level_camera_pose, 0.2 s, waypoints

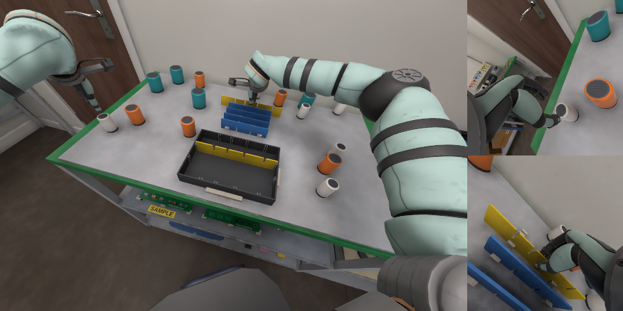R 101 367 543, 0 100 0, 24 0 97, 5, tips 13 31 105, 17 49 105, 4 48 105. L -378 300 389, 0 100 0, 71 0 -70, 42, tips 12 -12 104, 18 -67 105, 4 -67 105. Base. Head -17 38. Camera 413, 6 80 60, 100 -8 0
R525592386500600500524500597005t500500500i500500500m500500500 L405575347500600500571500430042t500500500i500500500m500500500 B500500500 E500500

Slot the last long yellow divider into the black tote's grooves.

R525591386500600500524500597000t500504500i500495500m500495500
